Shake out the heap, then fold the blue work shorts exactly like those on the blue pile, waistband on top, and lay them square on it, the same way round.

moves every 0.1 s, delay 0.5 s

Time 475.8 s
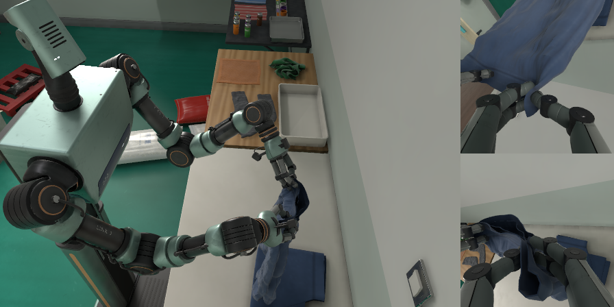C548 R544710379563561548525542413000t500483644i512498646m488500645e444722363 L549707412545561435550542575000t500500641i512489648m488485644e461721459

hold
hold
hold
hold
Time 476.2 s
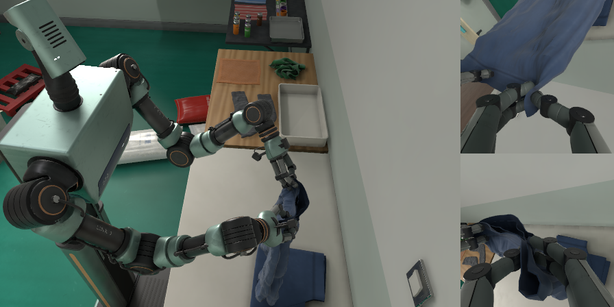C548 R544710379563561548525542413000t500483644i512498646m488500645e444722363 L549707412545561435550542575000t500500641i512489648m488485644e461721459

hold
hold
hold
hold
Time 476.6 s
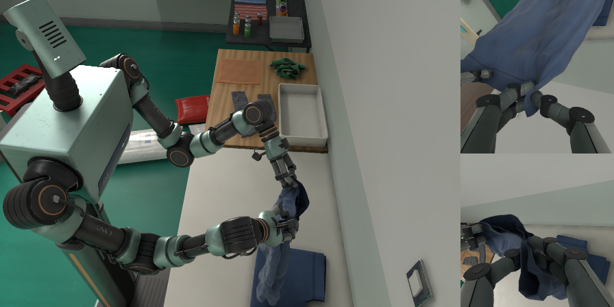C548 R544710379563561548525542413000t500483644i512498646m488500645e444722363 L549707412545561435550542575000t500500641i512489648m488485644e461721459

hold
hold
hold
hold
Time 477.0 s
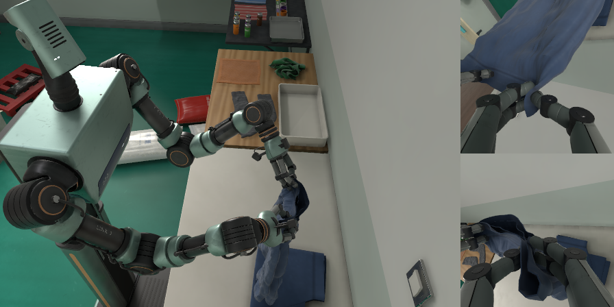C548 R544710379563561548525542413000t500483644i512498646m488500645e444722363 L549707412545561435550542575000t500500641i512489648m488485644e461721459

R503499500 L502499500500500499500
R507499499499501499500 L507499499500499498500
R509499498498501498500 L510500498501499498500
R510499498499501498500 L510500498501499498500
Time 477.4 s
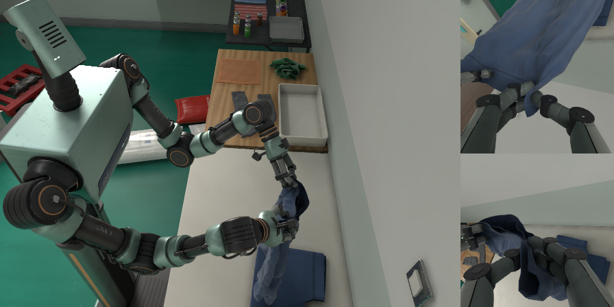C548 R544710379563561548525542413000t500483644i512498646m488500645e444722363 L549707412545561435550542575000t500500641i512489648m488485644e461721459

R511499497499502498500 L510499498501499498500
R510499497498502498500 L510499498501499497500
R510499498498502498500 L511499498500499497500
R511499498499501498500 L511500499500499497500
